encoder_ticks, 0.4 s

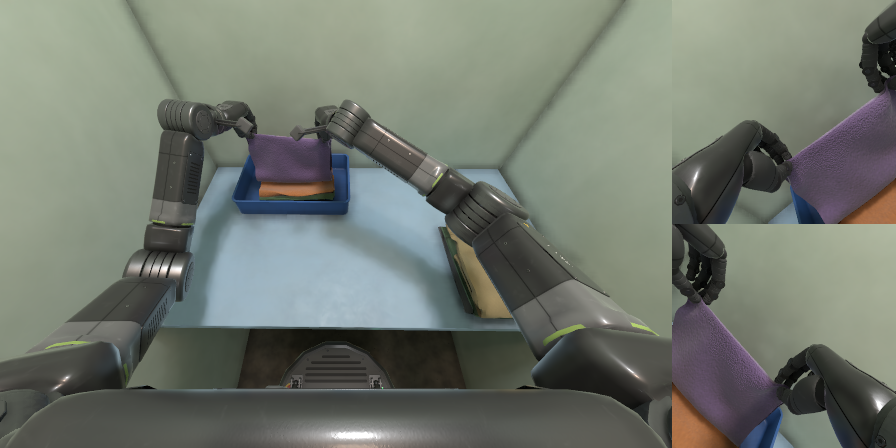R joints 71 10 -64 74 21 -58 47, 672 38 215, 40 11 -91, 88 25 41, 0, tips 13 44 123, 23 58 126, 4 59 127, -13 50 122, -28 53 109. L joints 48 20 -12 86 27 -67 1, 672 245 227, 40 -7 -91, -90 16 -41, 0, tips 16 -45 122, 20 -59 125, 4 -59 126, -12 -53 122, -27 -55 109. Torso joints 311. Base. Head 0 52. Camera 82 1 594, 59 0 -81, 0 -100 0
2853,2159,1323,2892,2292,1388,2587,0,13,44,123,23,58,126,4,59,127,-13,50,122,-28,53,109,2592,2277,1916,3030,2351,1287,2065,0,16,-45,122,20,-59,125,4,-59,126,-12,-53,122,-27,-55,109,311,0,0,2048,2048,2639

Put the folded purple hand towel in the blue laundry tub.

2847,2164,1322,2906,2292,1380,2590,0,19,72,108,20,38,117,5,47,121,-13,50,122,-28,53,109,2582,2280,1919,3041,2353,1281,2068,0,19,-68,109,20,-41,118,4,-49,121,-12,-53,122,-27,-55,109,311,0,0,2048,2048,2638
